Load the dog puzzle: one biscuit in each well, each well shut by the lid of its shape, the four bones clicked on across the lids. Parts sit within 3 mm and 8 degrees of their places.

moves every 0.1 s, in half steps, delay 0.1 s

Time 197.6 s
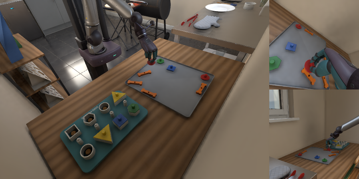C546 R517615421500600500561500420007t514535625i524558626m507556625r490541557l479540552e434518482

R415492408l500501499
R415496408t503512496i498491497m499496498r500502499
R415498408t503513496
R415498408
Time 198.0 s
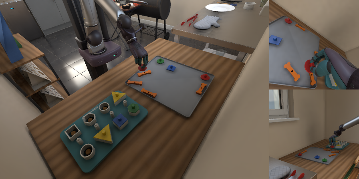C546 R505613407500600500560500420007t514535625i524558626m507556625r490542557l478541551e430518480

R415500408
R414500410
R415498408
R414498410
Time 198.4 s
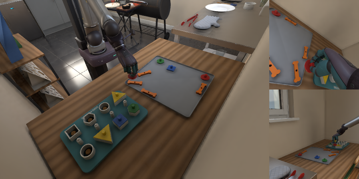C546 R490613390500600500560500420007t514535624i524559626m506555625r490543556l478541551e429519474

R416498411
R416500411
R417500409
R417500409
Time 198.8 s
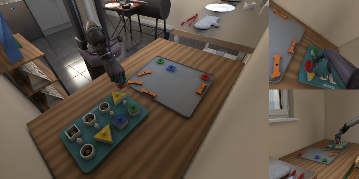C546 R473613371500600500560500420007t514535624i524559626m506555625r490543556l478541551e428521465

R416500411
R425506420
R435514432
R458520456i498490496m500497499
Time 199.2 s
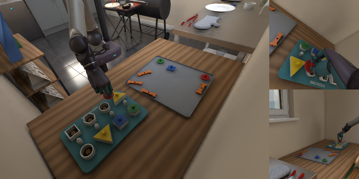C546 R459613355500600500560500420007t514535624i524559626m506555625r490543556l478541551e425525453

R476524475
R490522493
R496518499
R499512502
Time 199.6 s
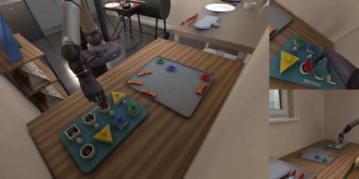C546 R454618348500600500561500420007t514535624i524558626m506555625r490543556l478541551e423528447

R499508502
hold
hold
R500498503
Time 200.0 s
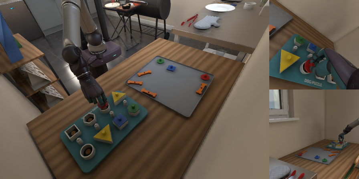C546 R453620348500600500560500420007t514535624i524558626m506555625r490543556l478541551e423528446

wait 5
R500500503
hold
hold
hold
hold
R499502502
R497506500
R497510500
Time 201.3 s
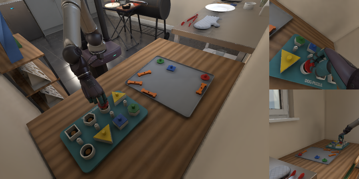C546 R454620349500600500560500420007t514535624i524558626m506555625r490543556l478541551e423528446

R497512500
R499512502
R499512502
R500512503
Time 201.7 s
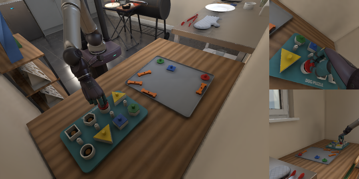C546 R453622348500600500560500420007t514535624i524558626m506555625r490543556l478541551e422529445

R500512503
R499512502i497489496m500498499
R499510502
hold
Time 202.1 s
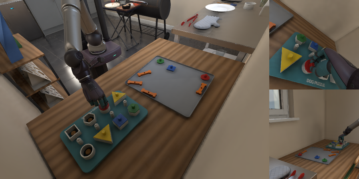C546 R453625349500600500560500420007t514535624i524558626m506555625r490543556l478541551e422529444

R499502502
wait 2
Rt501506499i499495499m500499500
R499498502t500501500i500500501m500500501
Rt500498500i500502500m500502500
R499494502t500496500i500504500m500505500
R503476507t501491499i500509498m500511499r500499502l500499501
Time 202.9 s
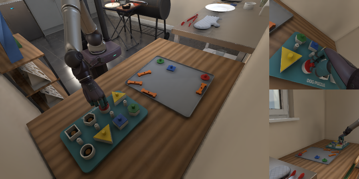C546 R453625348500600500560500420010t514533625i524560627m506556625r490543556l478541551e422529444

R510458514500498500500m500511500r500500504l500498505
R531450539t501496499i500505499m500507500r500499504l500499504
R554458565500496500500t501500500i500501500r500498506
R571470587500496500500i500499500r500498505l501499504
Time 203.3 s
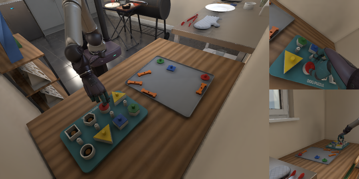C546 R457619352500600500561500421027t515526624i524568625m506567625r490542560l478540555e423527448

R579484595500496500500r500499504l501499504
R582494599500496500500l501499504
R583498601500496500500r500500502
R582500599500496500500
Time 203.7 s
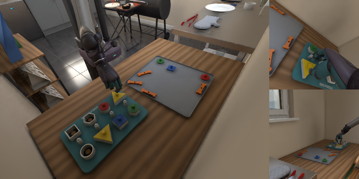C546 R471616369500600500563500422025t515527624i524567625m506567625r490541565l479539559e426522461

R582500599501494498500
R582498599
R582498599502496501500
R582498599500496500500
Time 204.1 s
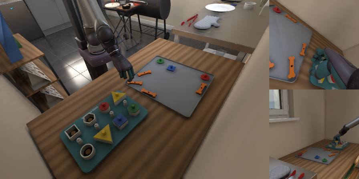C546 R486616387500600500565500424025t515527624i524567625m506567625r490540566l479539560e428519471

R582498599500496500500
R582498599500496500500
R582500599500496500500
R583500598500496500500
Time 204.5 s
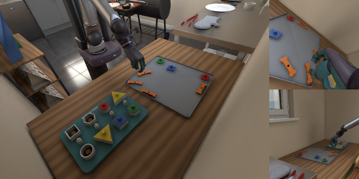C546 R501616405500600500567500426025t515527624i524567625m506567625r490540566l479539560e429518479

R581498597501496498500
R582498599501496498500
R582498599501496498500
R582500599500496500500
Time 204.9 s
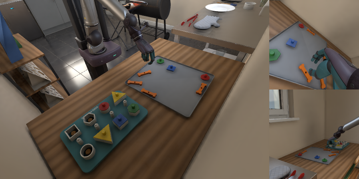C546 R516616423500600500569500428025t515527624i524567625m506567625r490540566l479539560e431518482

R583500598500496500500
R581506597500496500500
R578516594501496498500
R562534578501496498500
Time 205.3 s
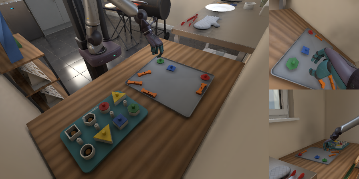C546 R529616439500600500571500429025t515527624i524567625m506567625r490540566l479539560e437519484

R547546558501496498500
R524548532500496500500
R510540514
R499526504
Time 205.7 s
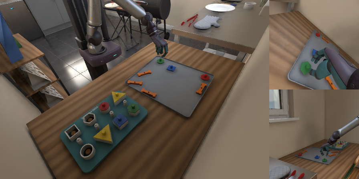C546 R539624450500600500573500431025t515527624i524567625m506567625r490540566l479539560e446521485

hold
R497504500
hold
hold
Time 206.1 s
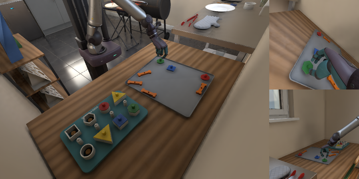C546 R539627451500600500573500432025t515527624i524567625m506567625r490540566l479539560e448522486

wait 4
R496498499
hold
hold
hold
R500514500
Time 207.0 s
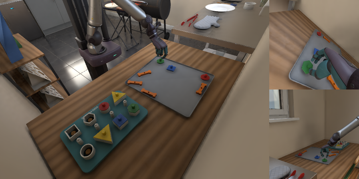C546 R539627451500600500573500432025t515527624i524567625m506567625r490540566l479539560e448522485

R500528500
R500534500500498500500
R498528499
R497516500
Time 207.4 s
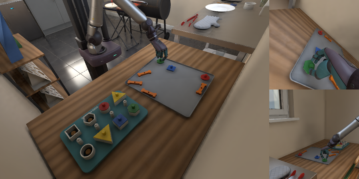C546 R539632451500600500573500432025t515527624i524567625m506567625r490540566l479539560e451523486

R497506500
hold
hold
Rt500504500i500496500m501496500
hold
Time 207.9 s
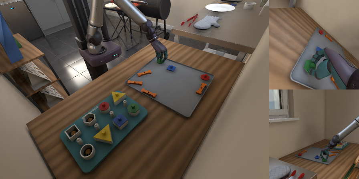C546 R539634451500600500574500432025t515527624i524567625m506567625r490540566l479539560e453523486

Rt500504500
Rt500504500i500496500m500496500
Rt500504500i500496500m500496500
Rt500504500i500496500m500496500
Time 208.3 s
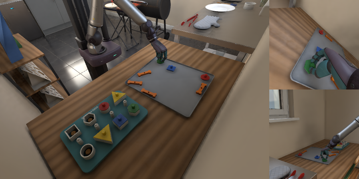C546 R539634451500600500574500432017t515531624i524563625m507563625r490540566l479539560e453523486

Rt500504500i500496500m500496500
Rt500499500i500501500m500496500
Rt500501500i500499500m499500500
Rt500506498i499498499m499499499r500500499
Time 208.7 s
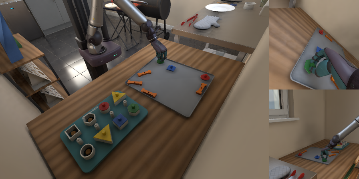C546 R539633451500600500574500432011t515533625i524560625m507558625r490540566l479539560e453523486

Rt501511497i499496499m500498499r500500497l500500498
Rt500508498m500498499l501500497
R497488500i499496499m500497499r500500497
R497468498r500500497l501501497
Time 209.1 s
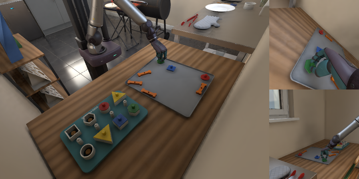C546 R539633451500600500574500432009t515535624i524560625m506559625r490540563l479539557e453523486

R488440489501502498500t501507498i499495499r500500497
R476416475501504498500r500500497l500500498
R458412453500508500500t501508497r500500497l500500498
R440424433500512500500l500500498
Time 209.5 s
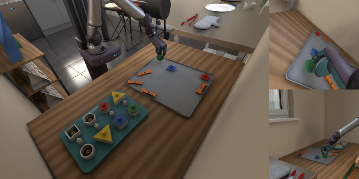C546 R537625449500600500573500431009t515535624i523560626m506558625r490540560l479540555e446521485

R424446417500514500500m500496498r500501497l500501498
R415466408500516500500i499495498l500501498
R413480404500516500500t501508498
R412490403500516500500r499501499l500501499
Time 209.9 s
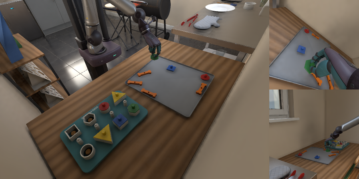C546 R524614433500600500566500425009t515535624i523560626m506558625r490541557l479540552e434518484

R413496402500516500500
R413498402499516502500t501509497r500501499l500501499
R412500403499518502500i500495498r500502499
R412498403500518500500t501510497i500494498
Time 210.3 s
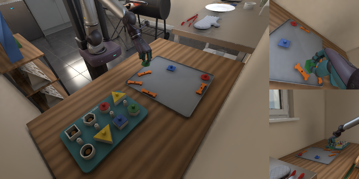C546 R509613415500600500558500419009t515535624i523560625m506558625r490542556l478541551e430518483

R412498403500516500500i499494498
R411498400500516500500
R411500400500516500500
R413500402500516500500
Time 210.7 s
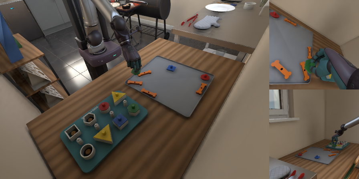C546 R495613399500600500550500414008t515536624i524559625m506558625r490543556l478542551e429518481

R413498402497516500500
R412498403497516500500
R412498403498516499500
R412498403500518500500
